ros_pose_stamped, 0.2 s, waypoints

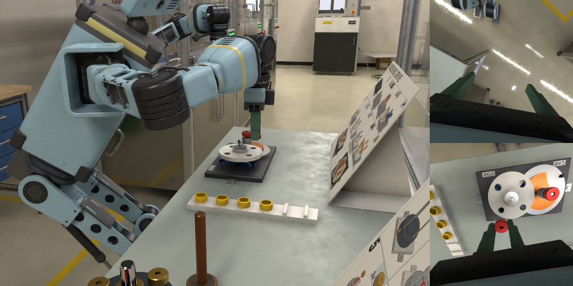R 463 -329 112, 1 0 -100, 24 97 0, 27. L 406 261 176, 0 1 -100, 0 100 1, 110. Base. Camera 310 -1318 422, 5 95 -32, 100 -5 -1
right_pose: {position: {x: 0.4627, y: -0.3294, z: 0.1118}, orientation: {x: 0.119, y: 0.993, z: 0.000, w: 0.003}}
right_gripper: {position: 0.0266}
left_pose: {position: {x: 0.4064, y: 0.2607, z: 0.1760}, orientation: {x: 0.001, y: -1.000, z: -0.004, w: 0.001}}
left_gripper: {position: 0.1100}
base: {forward: 0.0000, left: 0.0000, turn_left: 0.000}

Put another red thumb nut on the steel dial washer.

right_pose: {position: {x: 0.4408, y: -0.2998, z: 0.1116}, orientation: {x: -0.107, y: 0.994, z: 0.000, w: -0.002}}
right_gripper: {position: 0.0163}
left_pose: {position: {x: 0.4064, y: 0.2606, z: 0.1760}, orientation: {x: 0.001, y: -1.000, z: -0.004, w: 0.000}}
base: {forward: 0.0000, left: -0.0001, turn_left: 0.000}
